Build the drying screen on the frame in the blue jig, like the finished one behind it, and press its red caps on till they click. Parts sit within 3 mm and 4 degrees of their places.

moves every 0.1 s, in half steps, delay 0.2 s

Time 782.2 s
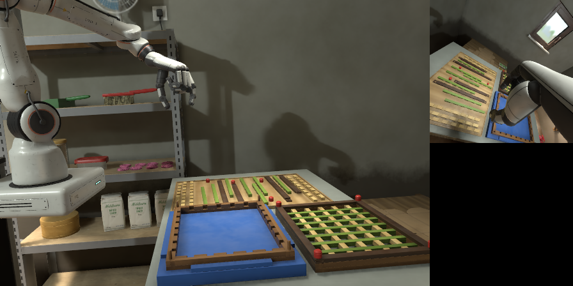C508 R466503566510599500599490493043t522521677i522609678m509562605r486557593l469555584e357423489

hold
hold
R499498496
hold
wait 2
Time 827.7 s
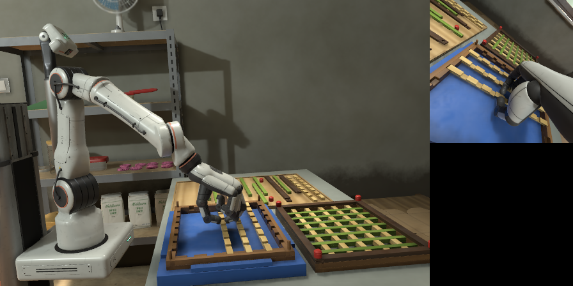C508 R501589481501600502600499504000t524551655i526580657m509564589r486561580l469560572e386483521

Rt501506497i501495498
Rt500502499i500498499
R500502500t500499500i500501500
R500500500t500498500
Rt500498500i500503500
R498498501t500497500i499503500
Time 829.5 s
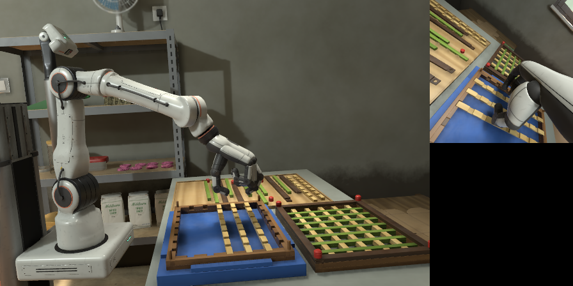C508 R517572506497600501600503506039t521525668i521610672m509562605r486557593l470557583e389484522

R559498589500498500500t501500502
R557500588500498500500l501500501
R557498588502496499500t500498500
R556498586502496499500
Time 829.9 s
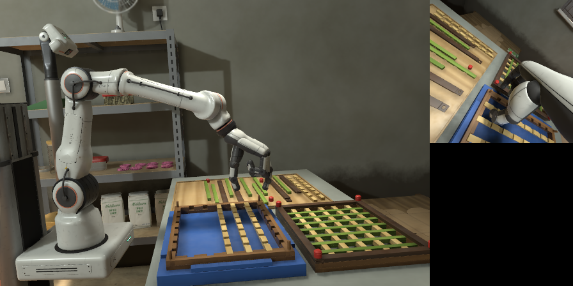C508 R528572523496600500600504507044t522522676i521613678m509562605r486557594l469555584e399485524

R556500586t499498501
R556500589501498502500
R555498585
R555498585502498499500
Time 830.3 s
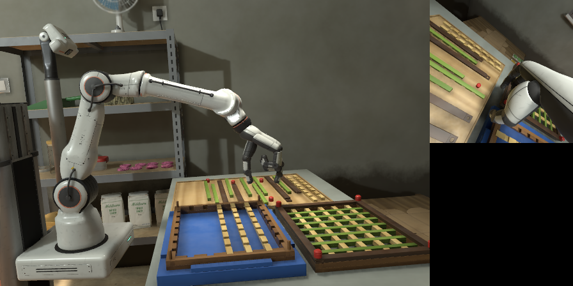C508 R542572545494600500599506509047t521519677i521613678m509562605r486557594l470556585e412489528

R556498586502498499500
R556500586500498500500
R556502586
R556506586502498499500
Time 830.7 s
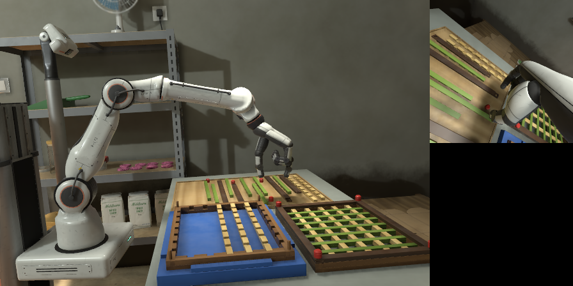C508 R555572565492600500599508511047t521519677i521613678m509562605r486557594l470556585e426497535

R555510585503498500500
R552516581501498502500
R551524577
R541532562502498499500
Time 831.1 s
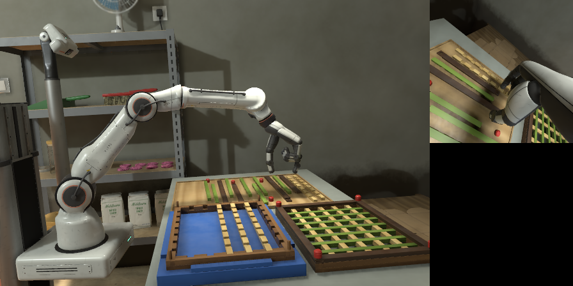C508 R567574584490600500599510512047t521519677i521613678m509562605r486557594l470556585e442512544

R531540547
R520540527502498499500
R509534511
R503518500
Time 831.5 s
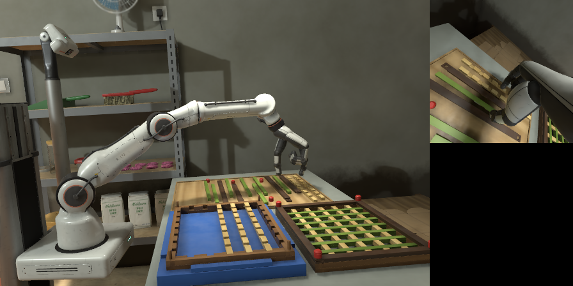C508 R574583595489599499599511513047t521519677i521613678m509562605r486557594l470556585e452528551

hold
hold
hold
hold
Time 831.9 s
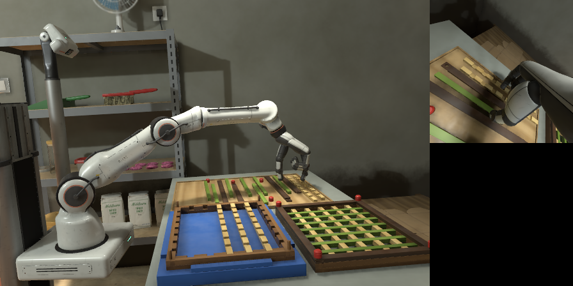C508 R574586596490599500599510513047t521519677i521613678m509562605r486557594l470556585e452528551

hold
hold
R499496496
hold
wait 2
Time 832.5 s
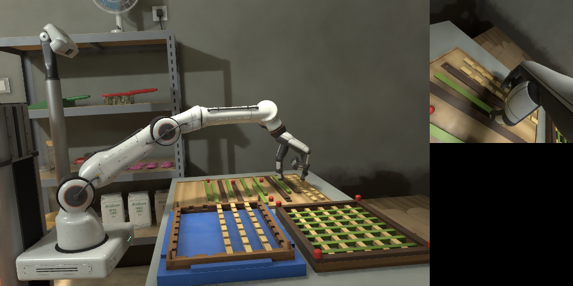C508 R575586595490600500599510513047t521519677i521613678m509562605r486557594l470556585e452528551

R496506498
R496516498500500497500
R496516498
R499510498
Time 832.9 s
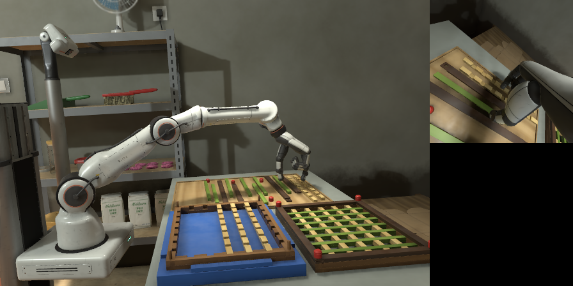C508 R575587595490600500599510513047t521519677i521613678m509562605r486557594l470556585e451526551

R507502499
R512500498
R507494499
R499490498
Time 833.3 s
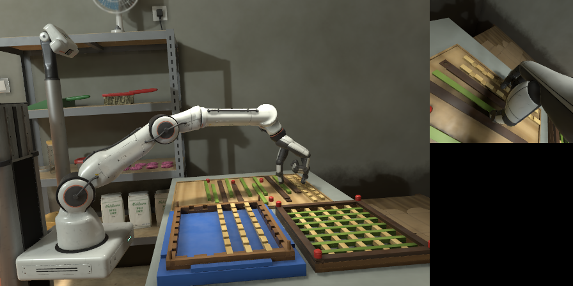C508 R576589595491600500599509513047t521519677i521613678m509562605r486557594l470556585e452528551

R499480498
R499472498
R497480497
R497492497
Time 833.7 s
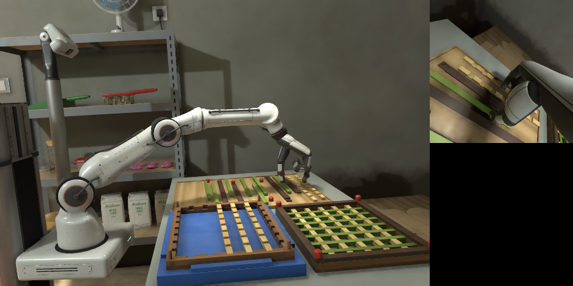C508 R576586595491600500599509513047t521519677i521613678m509562605r486557594l470556585e453529551

hold
hold
hold
R500498500502500499500t501501498i500497495
R503498500500500497500t501506492i501492485
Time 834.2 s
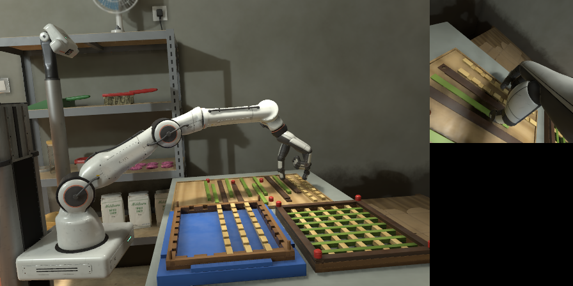C508 R576585595491600500599509513047t521519677i521613678m509562605r486557594l470556585e453529551

R506498498500500497500t502511482i502489479
R507498499501502494500t501509483i502490484
R507496499501502494500t499502492i501490493
R506494501501502494500t500504493i501490499
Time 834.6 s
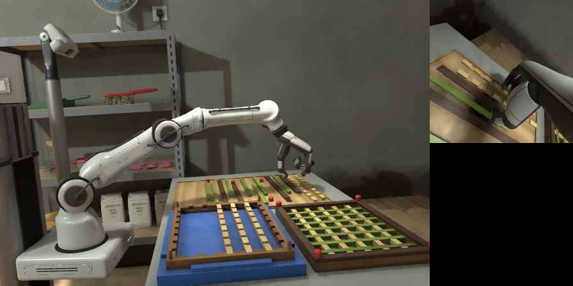C508 R578585596494600500599506513028t523531660i523600657m509562605r486557594l470556585e453529551

R510498499502502493500t501509495i501488500
R514500501501502492500t502511495i501494500
R517500502501504492500t502508499i501494500
R515504503501504492500t501507500
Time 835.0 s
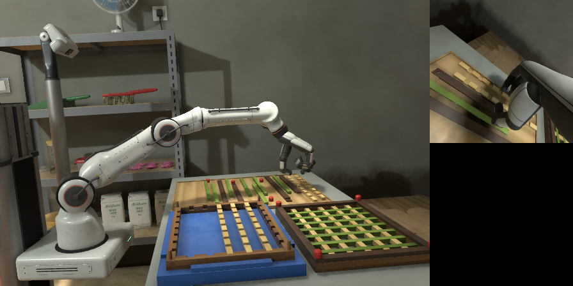C508 R581585596498600501599502511016t524538655i525589657m509561605r486557594l470556585e453529551

R517508502501502492500t500497500i500498499
R518512503501502492500t500500499i501496498m500500499r500500498l500500498
R515514503501502492500t500501500i500499500m500500501r500500501l500499500
R513514503501502492500t500506500r500500501l500499500
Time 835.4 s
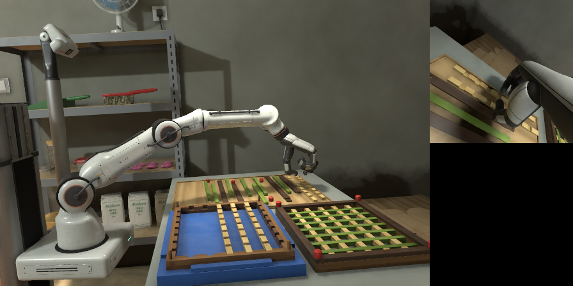C508 R586588597505600501600495509011t524541654i526585656m509561605r486557593l470556584e453531552

R510510502501502494500t500503500r500500501l500500501
R508510504501502494500t500503499i500498499m500501499r500500499l500501499
R507510502t500502500i500500499m500501500r500500499l500501500
R504510502500502497500t500501500i500499499l501500500
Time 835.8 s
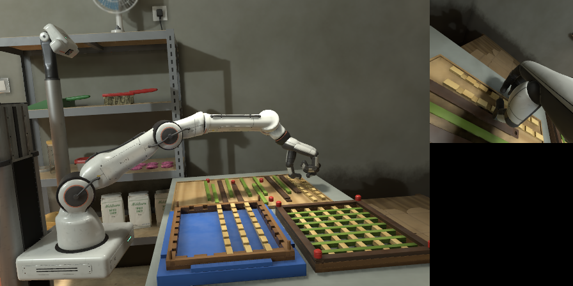C508 R589591598508600501599492508007t524545654i525585657m509561605r486557594l469555584e454532553

R506508501t500502500i500501500r500500501
R504506502t500501500
hold
hold
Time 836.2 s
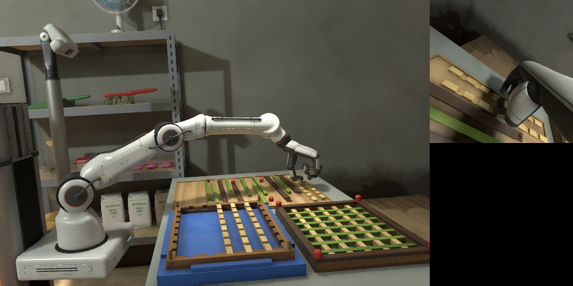C508 R590593598509600501599491507005t524547654i526586656m509562605r486557594l470555584e455534553

hold
R497506497500502497500
R497514497
R499516498500502497500
R500512500
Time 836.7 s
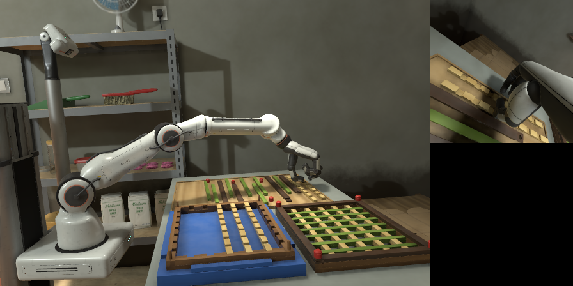C508 R590595598510599501599490506005t524547654i526586656m509562605r486557594l470555585e454533553

R499506498
hold
Rt500501501i500498500
Rt500503501i500496500
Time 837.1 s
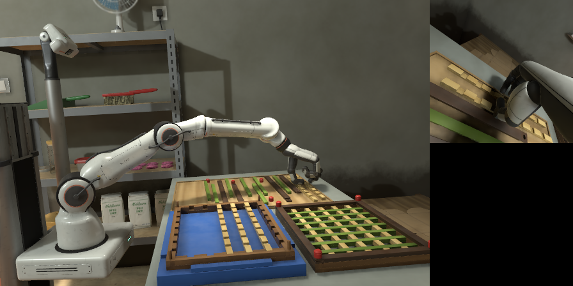C508 R590596598511599501599489505004t524548654i526586656m509562605r486557594l470555585e454533553

Rt500503501i500496500
Rt500503501i500495500
R499504498t500503500i500495500
hold
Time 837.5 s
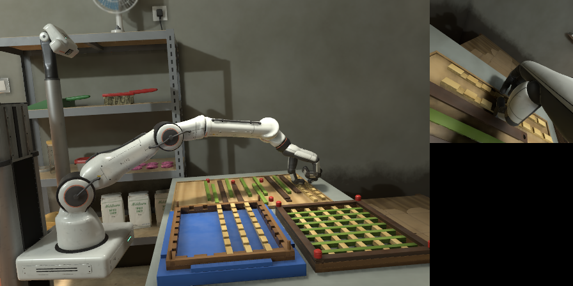C508 R590596598511599501599489505000t524551654i526582656m509562605r486557594l470555585e454533553

Rt501501499i501498498m500500499r500500499
Rt501503498i501495497m500500496r500500496l500501497
Rt501506497i501493495m500499495l501500496
Ri501493496m500500495r500500496l501501496
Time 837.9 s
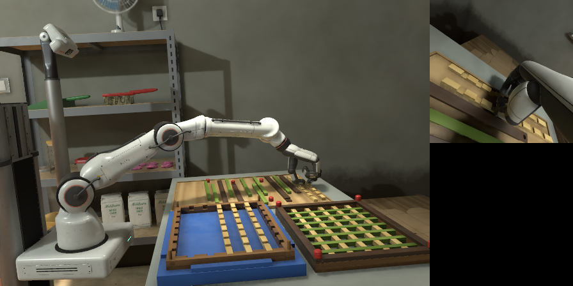C508 R590596598511599501599489505000t524552654i526581657m509562605r486557594l470555584e454533553

Rt501507498m500500495r500500496l501501496
Rm500500496r500500496
Rm500500496r500501496l500501497
R499500498m500500496r500501496l500501497
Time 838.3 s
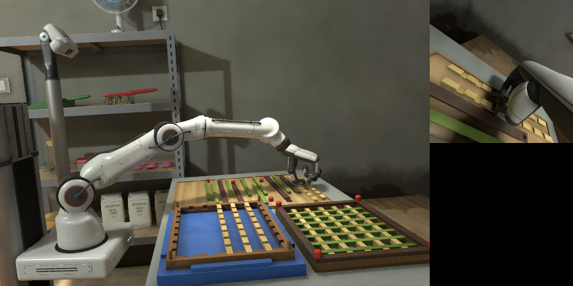C508 R590596598511599501599489505000t524551654i526581657m509562598r486557588l470557579e454533553

R499486498
R497468497t501507497m500500496r499501496l500501497
R492442491m500501496r499501496l500501497
R483426480
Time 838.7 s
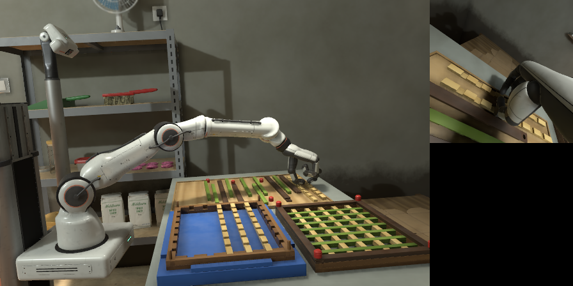C508 R590594598511599501599489505000t524551655i526581656m509562593r486558583l470558575e454533553

R468430462i501493497m500502498r500502498l500501498
R451440444
R438454429
R432470421500500500500m500500499r499502499
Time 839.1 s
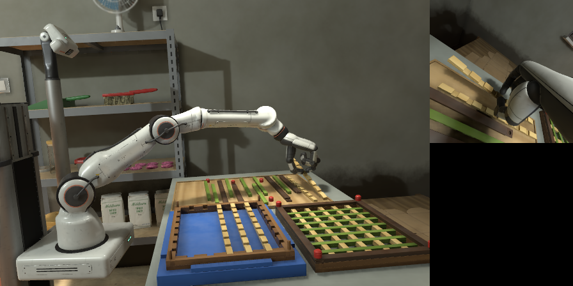C508 R586581592512599501599488505000t524551655i526581656m509564590r486559580l469559573e446518548

R428484417
R427492415
R427496415
R427498412
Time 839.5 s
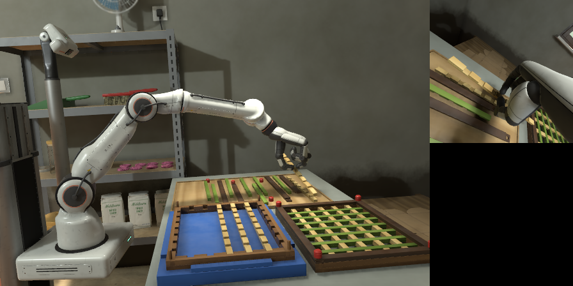C508 R569575573513599501599487505000t524551655i526581656m509564589r485561579l469560572e429500538

R427498415498498501500
R427500415
R428498417
R428500414500500503500
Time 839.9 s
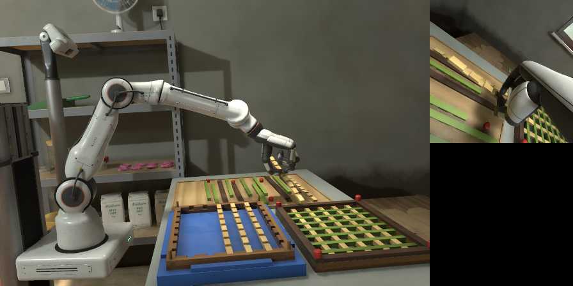C508 R555575557514599501599486506000t524551655i526581657m509564589r485561579l469560572e413490530

R427498412
R428498414
R428498417
R428500417498500501500
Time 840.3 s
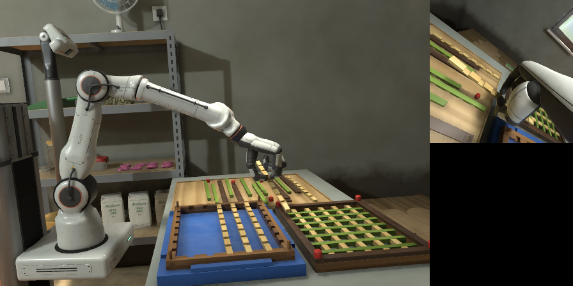C508 R540575538514599501599486506000t524551655i526581657m509564589r485561579l469560572e398485525

R430500415
R430498415
R428498414501500502500
R428498414
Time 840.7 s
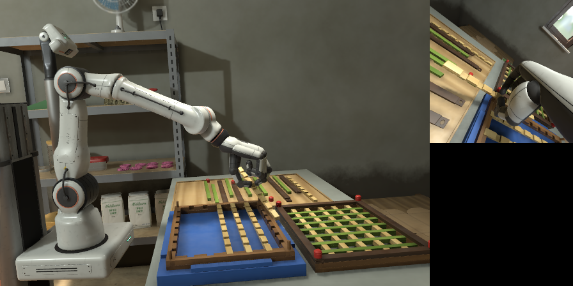C508 R524575520515599501599485506000t524551655i526581657m509564589r485561579l469560572e384483524

R428500414t502508496i501494497
R431502417
R431504417
R431508417
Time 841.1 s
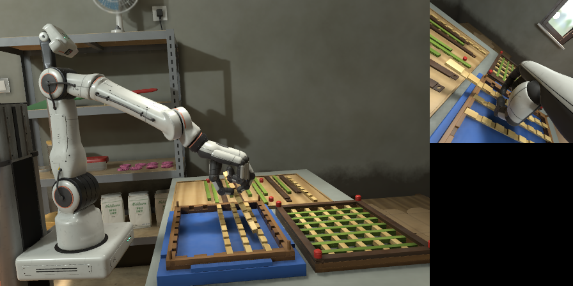C508 R507575499516599502599484506000t524551655i526581657m509564589r485561579l469560572e374483527

R439512426498500501500
R449518438
R466526456
R481530474
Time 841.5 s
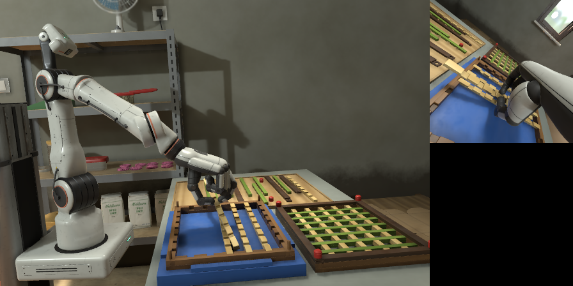C508 R493578483517599501598483506000t523551655i526581656m509564589r485561579l469560572e371484530

R491524486
Rt501510494i500497501
hold
hold
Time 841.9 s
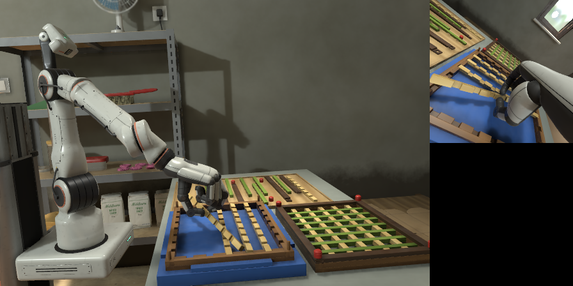C508 R490582480516599501599484506001t525548657i527577653m509564589r485561579l469560572e373483530

R502496496t501512492i500500503
R502492496
R503488497497500505500
R504488499492500512500
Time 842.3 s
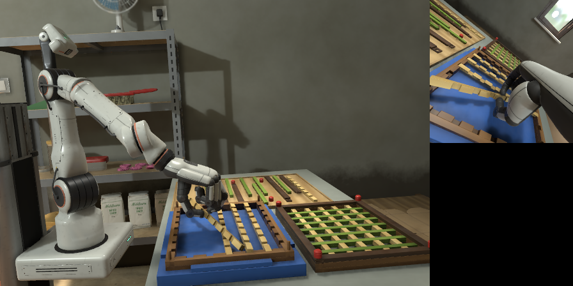C508 R490582480516599500599484506001t525548657i527578654m509564589r485561579l469560572e372484530

R503486500490500513500i501493497
R503486500487500513500
R501486502487500513500
R501486502489500512500
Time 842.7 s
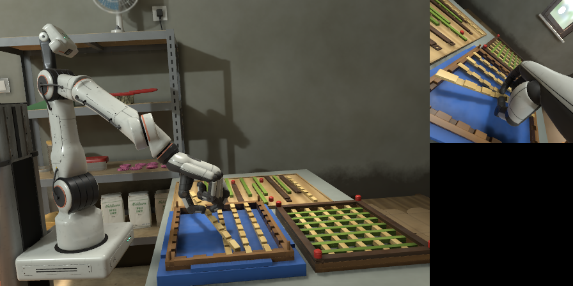C508 R490579479508600494599492507000t523552653i526583658m509564589r485561579l469560572e372484530

R501486502489500512500
R501486502488500510500t500501502i501495498
R501492502492500506500
Rt499498504i500498501m499498517r501496514l501496512
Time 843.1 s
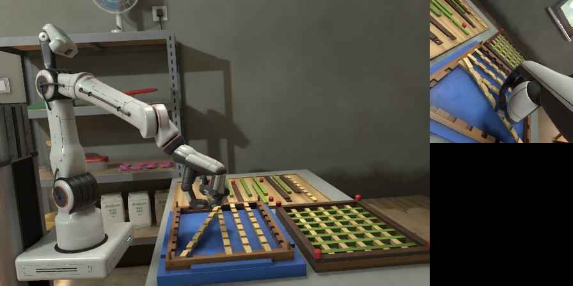C508 R490577479499599485600502508000t526559650i527576655m509564589r485561579l469560572e371484529

Rt498500503i499498501
Rt499501502
Rt500499501i500499500
Rt501501499i501496498m500501498r500500499l501500499
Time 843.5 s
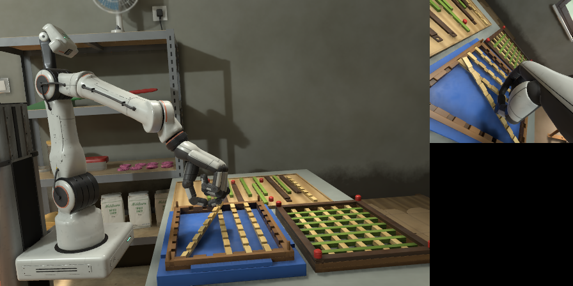C508 R490576479497599483600504508000t524557654i526576657m509561604r486557592l469556583e372484529

Rt500501499m500500496r500500496l501501497
R496494501t500503498i501495497m500500496l501501496
R491486502502502499500t500501500i500497499m500500495r500500496l501501496
R491490502506508495500m500500496r500501496l500500497
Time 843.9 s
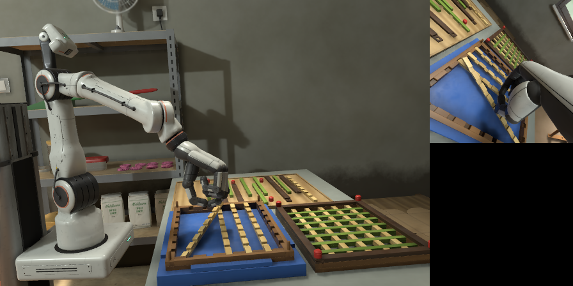C508 R490575480497599483600504507000t525557654i527574657m509562601r486557590l470557581e371484529

R493504501509514490500i500498499r500500497
R494514499513518487500t500499500i500500499r499501499l500500499
R495518497514522483500t500494500i500506499m500500503r499500503l500500502
R495518497513524481500t500490500i499512499m499502505r500498504
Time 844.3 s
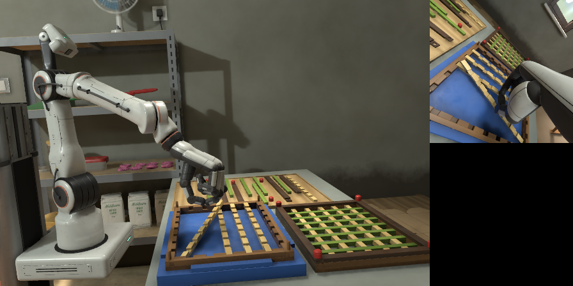C508 R489576480504600491600496496000t525556654i526575657m509562598r486557587l470557578e368484531

R493518498513524481500t500490501i499512500m499502505r500498505
R494516499512522483500m500500503r500500503l500500502
R496516498509518482500m500500502r500501502l500500502
R497516500505514488500m500499502r500501502l500500502
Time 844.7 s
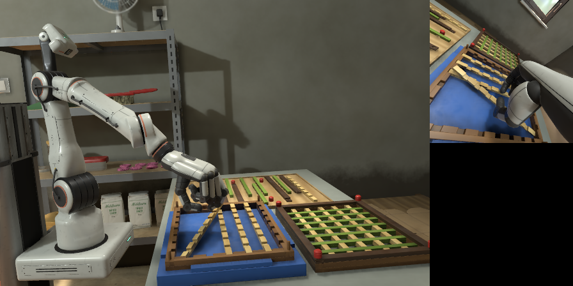C508 R489580480516599499597485479007t525546655i526587657m508563603r486556592l469557581e364485534

R497518500504510492500m500499502l501500502
R497514500i499500500
R499508498l501499501
R500502500500500500500l500499501
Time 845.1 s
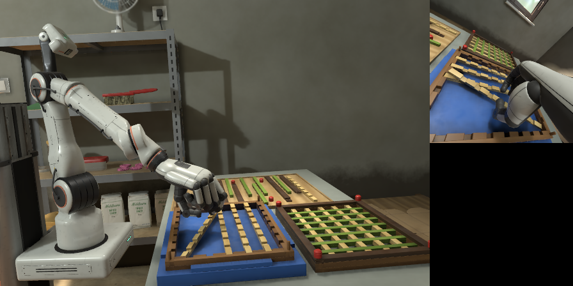C508 R488583480522597501593479472008t524545655i525588657m508562605r486557593l470556583e363485535

hold
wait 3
R500500503
Rt500501500
R501500502
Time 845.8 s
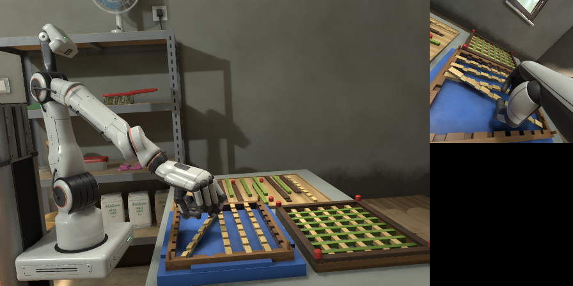C508 R488584480522597501593479472008t524545655i525588657m509562605r486557594l469555584e363485535

hold
hold
R500508497
R502518496502502499500
